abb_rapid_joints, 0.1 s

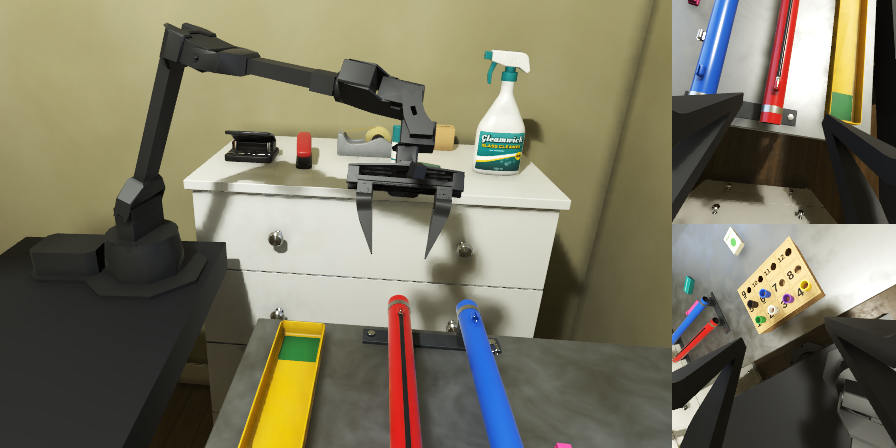R joints -40 -50 115 28 95 172, 227 -489 273, 51 17 -84, -33 -87 -37, 66. L joints 15 21 78 37 79 90, 486 232 128, -9 -59 -80, -99 14 1, 66. Camera 403 -340 397, 0 92 -39, 100 1 3
T_ROB_R: MoveAbsJ [-40.5,-49.7,115.1,27.6,95.4,172.3], vmax, fine, tool0;
T_ROB_R: g_MoveTo 66.0;
T_ROB_L: MoveAbsJ [14.9,21.0,78.0,37.0,79.0,90.3], vmax, fine, tool0;
T_ROB_L: g_MoveTo 66.0;

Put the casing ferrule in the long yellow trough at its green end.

T_ROB_L: MoveAbsJ [16.0,21.9,78.3,37.3,77.1,89.8], vmax, fine, tool0;
